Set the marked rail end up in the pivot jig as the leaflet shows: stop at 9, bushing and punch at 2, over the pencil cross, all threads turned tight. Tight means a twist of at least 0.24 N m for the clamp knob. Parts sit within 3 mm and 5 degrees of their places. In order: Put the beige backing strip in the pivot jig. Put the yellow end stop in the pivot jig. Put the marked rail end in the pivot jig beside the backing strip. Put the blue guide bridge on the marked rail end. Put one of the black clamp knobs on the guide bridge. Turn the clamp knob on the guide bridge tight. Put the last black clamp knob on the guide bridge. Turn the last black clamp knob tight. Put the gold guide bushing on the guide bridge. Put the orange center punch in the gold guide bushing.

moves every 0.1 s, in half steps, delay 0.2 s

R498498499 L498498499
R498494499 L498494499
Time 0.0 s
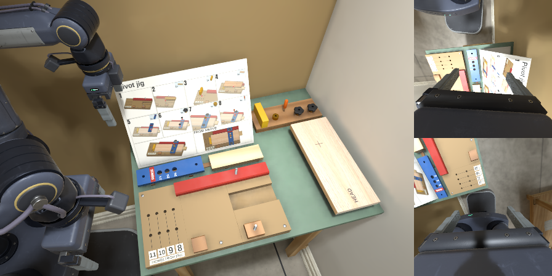C555 R441627286500600500505500400110e384576233 L432629367500600500495500600110e355578375

R497482498e500482500 L497482498e500482500
R497464498e498464499 L497464498e498464499
R497450498e500454500 L497450498e500454500
R498448499e502458501 L498448499e502458501
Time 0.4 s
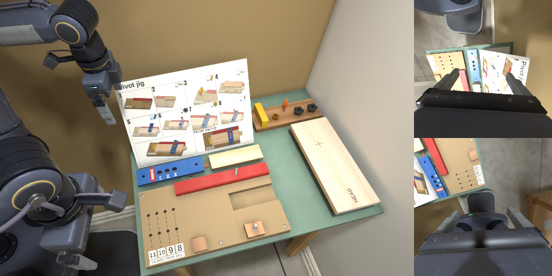C555 R441624286500600500505500400110e384575233 L432626367500600500495500600110e355577375

R498450499e502458501 L498448499e502458501
R498456499e500458500 L498456499e500458500
R496460500e500458500 L497460498e500458500
R496458500e500458500 L497458498e500458500
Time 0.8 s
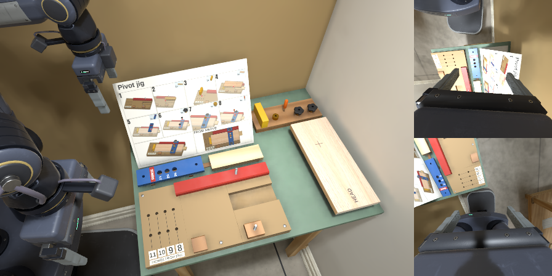C555 R441614286500600500505500400110e384565233 L432616367500600500495500600110e355567375

R497466498e498458499 L497464498e498458499
R498480499e498468499 L497480501e498468499
hold
hold
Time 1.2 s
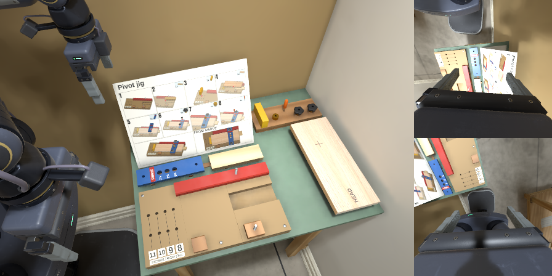C555 R441606286500600500505500400110e384556233 L432608367500600500495500600110e355558375

hold
hold
hold
R497498498 B500498502
B501495507
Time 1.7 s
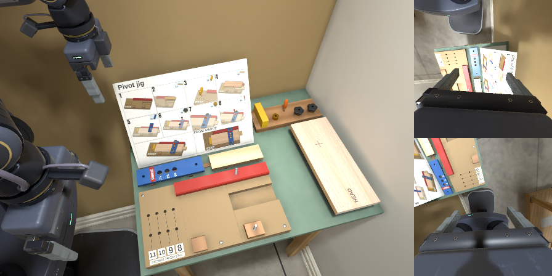C555 R441606286500600500505500400110e384554233 L432608367500600500495500600110e355557375

B503490513
B505485519
B506481525
B508476531
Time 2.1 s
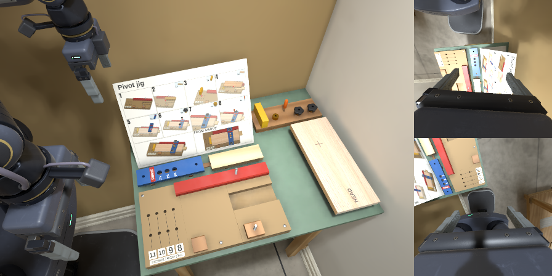C555 R441606286500600500507500400110e385554232 L432608367500600500493500600110e354557373

B509471537
B511467543
B512463549
B513460553
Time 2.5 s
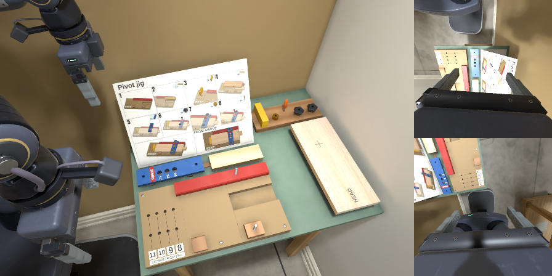C555 R446606285500600500516500401110e395554226 L429608364500600500484500599110e351557363

B515455559
B516453562
B518450566
B519447570
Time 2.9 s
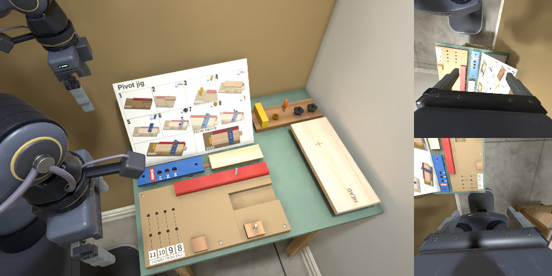C555 R453606283500600500531500405110e412554217 L424608359500600500469500595110e347557346

B520444573
B521441578
B522439581
B522438582
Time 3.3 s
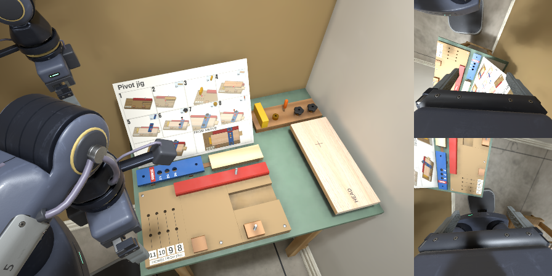C555 R463606284500600500550500413110e436554211 L419608352500600500450500587110e347557324

B523436585
B524435586
B524436585
B524436585
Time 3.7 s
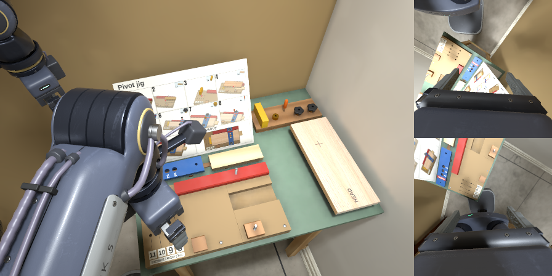C555 R475606287500600500570500428110e466554209 L415608342500600500430500572110e352557297

B524435587
B524436585
B524436585
B523437584
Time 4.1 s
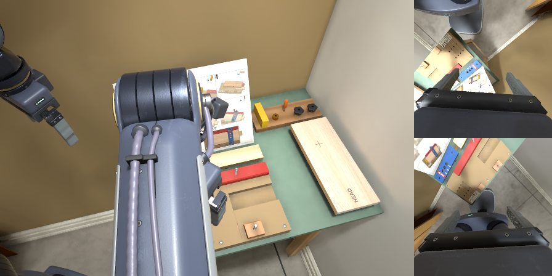C555 R485606292500600500584500446110e497554216 L414608333500600500416500554110e364557271

B522438583
B522438581
B522440579
B521443575
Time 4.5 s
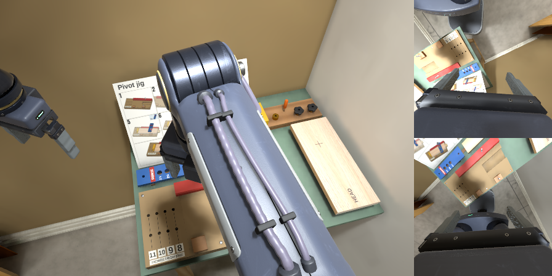C555 R494606301500600500595500469110e525554230 L415608322500600500405500532110e382557251

B519447570
B517450567
B516453562
B515455559
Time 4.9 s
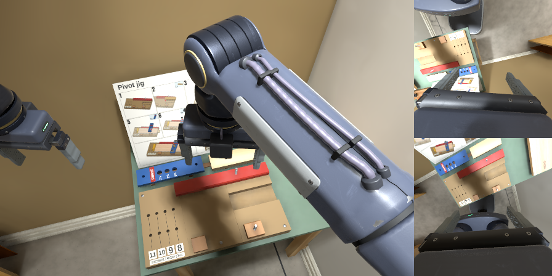C555 R501606311500600500600500494110e546554248 L419608312500600500400500506110e402557236

B514459554
B513462550
B511466544
B509472537
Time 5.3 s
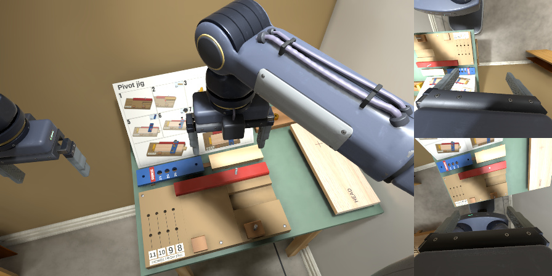C555 R503606319500600500599500512110e559554265 L423608306500600500401500489110e420557228

B508476532
B506480526
B504485520
B503489514
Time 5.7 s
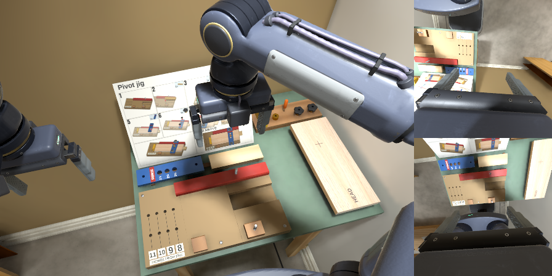C555 R504606325500600500597500523110e566554278 L426608302500600500403500477110e432557224

B502494507
B502495503
B504486500
B508471500
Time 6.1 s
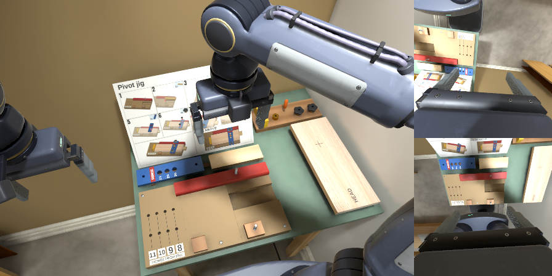C555 R505606327500600500596500528110e569554283 L428608300500600500404500473110e437557223

B512457501
B514451501
B513453501
B511462500
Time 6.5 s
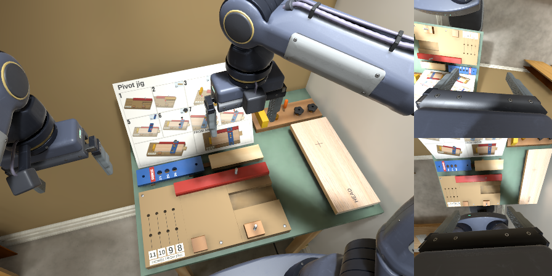C555 R514606333500600500596500528110e579554289 L437608306500600500404500472110e447557229

B507476500
hold
hold
hold
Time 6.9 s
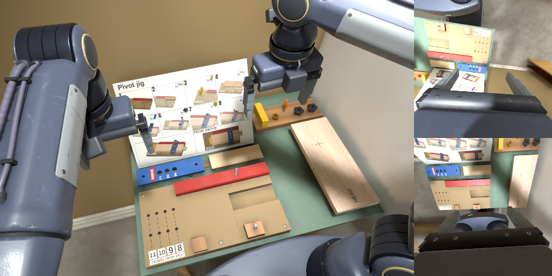C555 R529606342500600500596500528110e593554298 L452608316500600500404500472110e461557238

hold
hold
R503500499 L503498499 B497499498
B488497491
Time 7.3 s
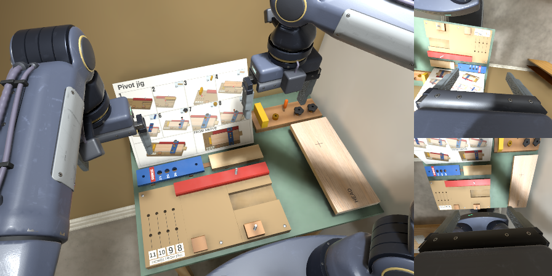C555 R528606342500600500596500528110e593554298 L451608315500600500404500472110e461557238

B478494484
B475493482
B482495487
R501500503
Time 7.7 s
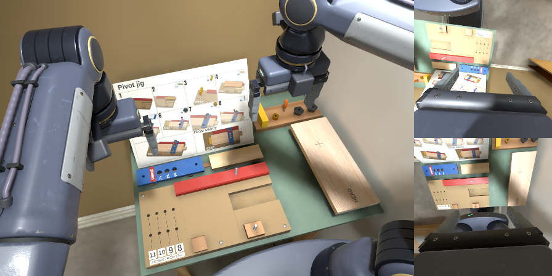C555 R531606340500600500597500526110e597554292 L454608314500600500403500474110e464557235

hold
hold
hold
hold
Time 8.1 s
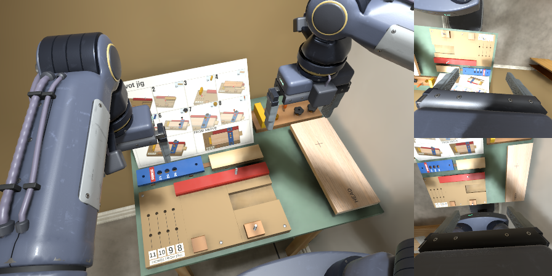C555 R538606334500600500597500523110e600554287 L460608311500600500403500477110e466557233

R502512501500492500465 L488514488
R500528512500484500500 L470534484
R497544520500476500500 L452552475
R498556527500468500500 L440564468
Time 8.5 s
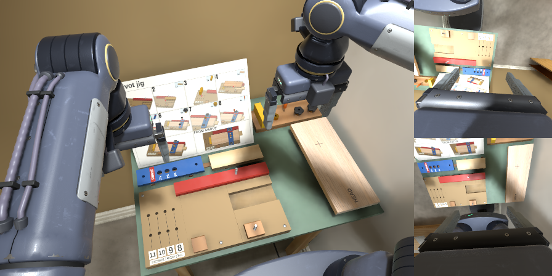C555 R538607334500600500597500525110e600554287 L458609310500600500403500477110e466557233

R497564528500464500500 L432572466
R497566528502464501500 L432574466
R497566528502462501500 L432572466
R498566529502462501500 L433572464
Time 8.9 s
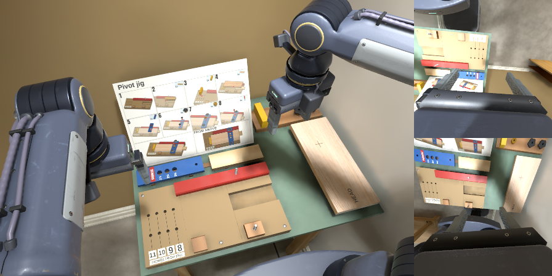C555 R537618340500600499589500546075e598555291 L446622305500600500403500477110e467557230

R498566529500464500500 L432572466
R498566529500464500500 L434572467
R496564530502462501500 L438568467
R497564528502464501500 L443560470
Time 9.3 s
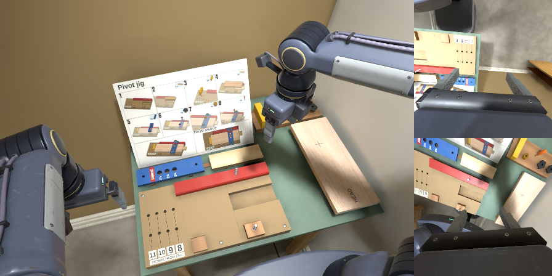C555 R536633347500600500573500568075e594557297 L431638298501600500403501477110e467556233

R498564527500464500500 L458544477
R498564529500464500500 L476526485
R498564529502464501500 L491510492
R498564529502464501500
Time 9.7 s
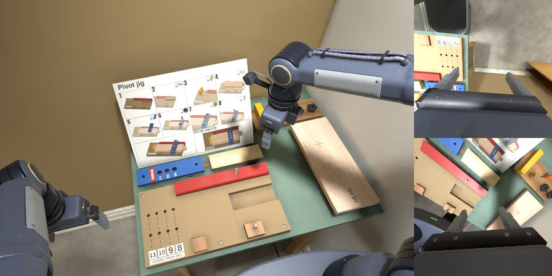C555 R535647353500600500552500586075e590561305 L419652292501600500403501477110e464557239

R497566528500462500500 L501498498
R496564530500464500500
R497566531501464503500
R498564529501464503500
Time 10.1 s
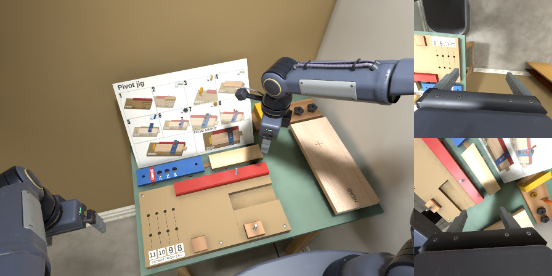C555 R534661360500600500526500596075e586567315 L417653292500600500403500477110e463557240

R498566529502462501500
R497566528500464500500
R496558526500468500500
R499546521502474501500
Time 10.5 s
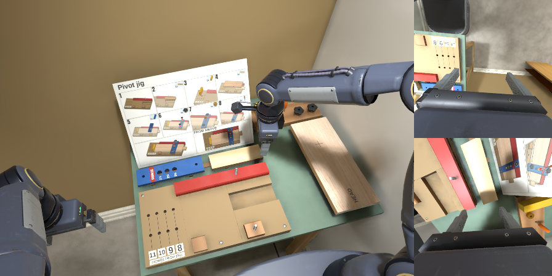C555 R533676367500600500499500600075e583575324 L417653292500600500403500477110e463557240

R501532514502482501500
R502520508502488501500
R501508503
hold
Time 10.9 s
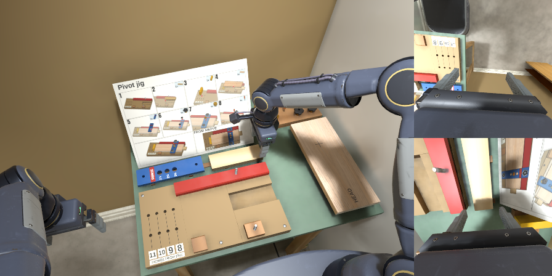C555 R532686372500600500479500598075e581582331 L417653292500600500403500477110e463557240

R501498498500500500500
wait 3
R504498498 L504498498
R504496498
L504496498
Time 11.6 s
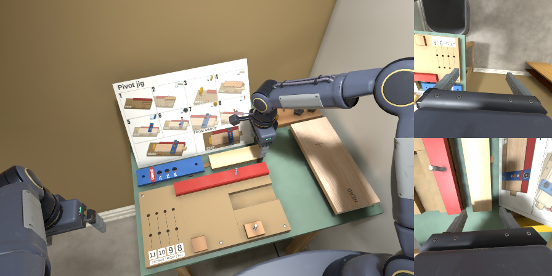C555 R532688372500600500477500597075e581583332 L417653292500600500403500477110e463557240

hold
hold
hold
R503502499
R503506499
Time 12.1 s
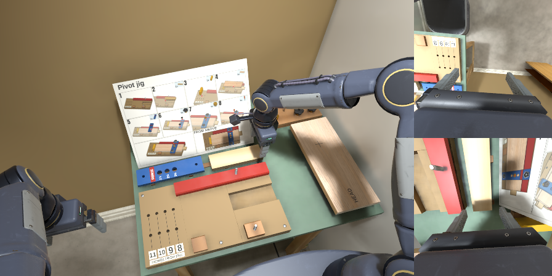C555 R532687372500600500477500597075e581583331 L417653292500600500403500477110e463557240

R503510499
R500510500
R500510500
R502510501
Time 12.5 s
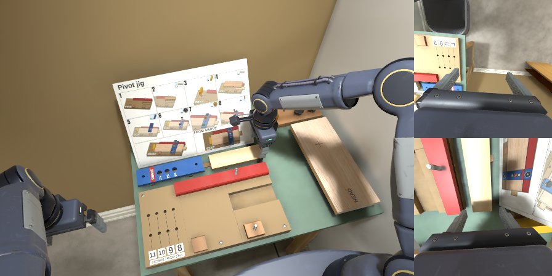C555 R532689372500600500477500597075e581583332 L417653292500600500403500477110e463557240

R503510499
R501510498
R501510498
R502510501
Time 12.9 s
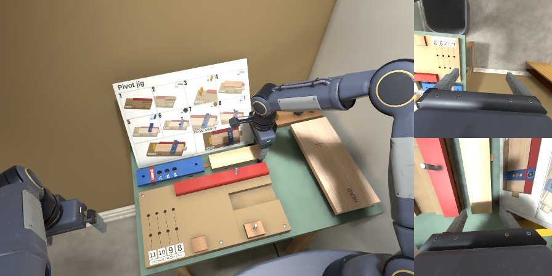C555 R532691373500600500477500597075e580585333 L417653292500600500403500477110e463557240

R502510501
R501510498
R501510498
R501510498
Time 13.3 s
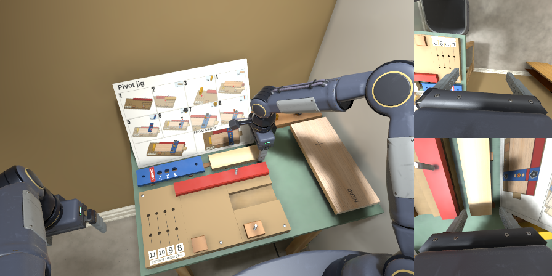C555 R532694373500600500477500597075e580586334 L417653292500600500403500477110e463557240

R501510498
R501510498501500498500
R501510498
R501510498
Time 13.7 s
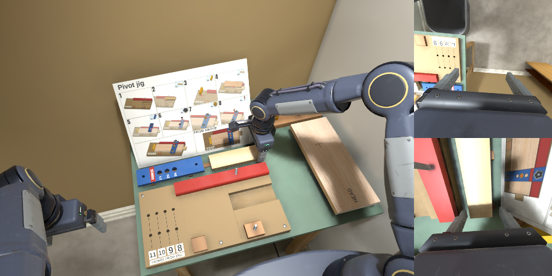C555 R532696373500600500477500597075e579587335 L417653292500600500403500477110e463557240

R503510499
R503510499
R503510499
R503512499
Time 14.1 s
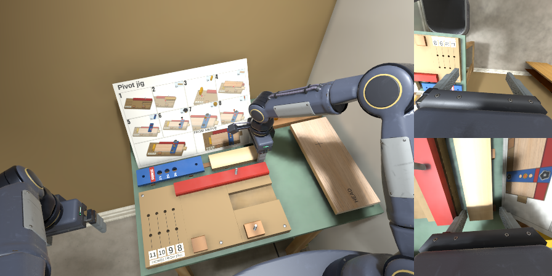C555 R532698373501600500477500597075e578589335 L417653292500600500403500477110e463557240

R501510498
R501508498
hold
hold
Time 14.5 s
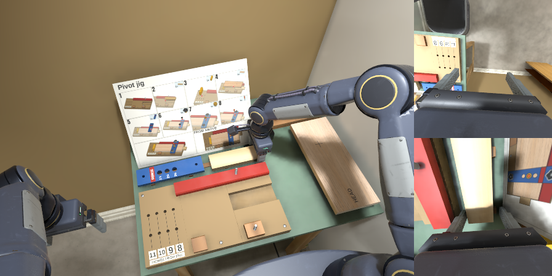C555 R532701373500600500477500597075e577590336 L417653292500600500403500477110e463557240

hold
R502502497499500502460
R502502497499500502460
R503500499498500499460
hold
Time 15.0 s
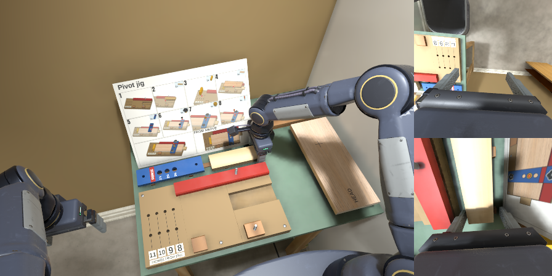C555 R532701373500600501477499597075e577590336 L417653292500600500403500477110e463557240

R501500498500500500500
R502500497500500500460
R502492497500500500490
R502468497500500500490
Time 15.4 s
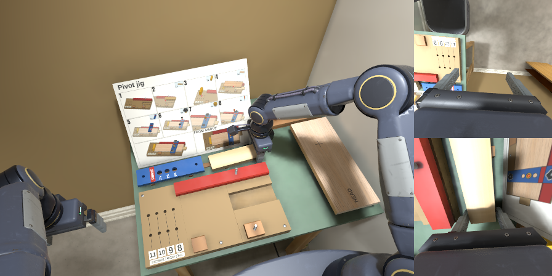C555 R532701373500600500477500597060e577590336 L417653292500600500403500477110e463557240

R503438495500500500490
R503402490
R504496493502500501500
hold
